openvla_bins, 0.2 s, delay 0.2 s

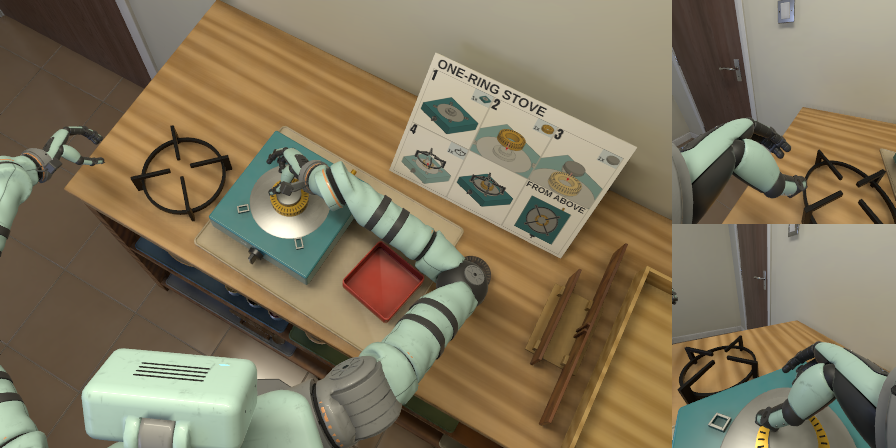R -131 -99 1332, -64 35 68, -11 -92 37, 39, tips 13 4 104, 12 74 105, 6 37 59. L -477 -149 1304, 68 10 72, 24 90 -36, 36, tips 13 -15 105, 18 -63 106, 3 -64 105. Base. Camera 1340, 0 -37 -93

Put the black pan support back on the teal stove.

101 114 145 130 134 118 125 128 128 128 128 128 128 128 128 128 136 137 150 128 128 128 115 128 128 128 128 128 128 128 128 128 128 128 128
